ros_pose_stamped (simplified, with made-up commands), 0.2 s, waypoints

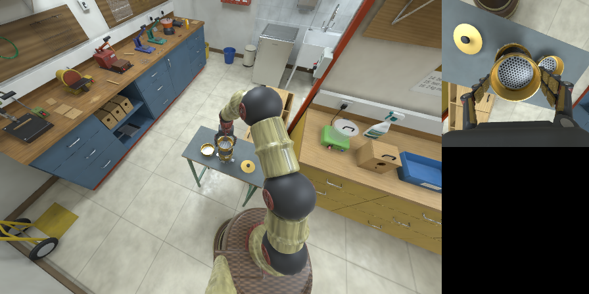R 623 184 166, 0 0 -100, 0 100 0, 105. Camera 49 197 1025, 54 2 -84, 4 -100 0
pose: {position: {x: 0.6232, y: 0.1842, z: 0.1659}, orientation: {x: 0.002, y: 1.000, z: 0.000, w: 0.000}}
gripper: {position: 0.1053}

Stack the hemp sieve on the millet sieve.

pose: {position: {x: 0.6047, y: 0.1796, z: 0.1529}, orientation: {x: 0.002, y: 1.000, z: -0.002, w: -0.004}}
gripper: {position: 0.0955}
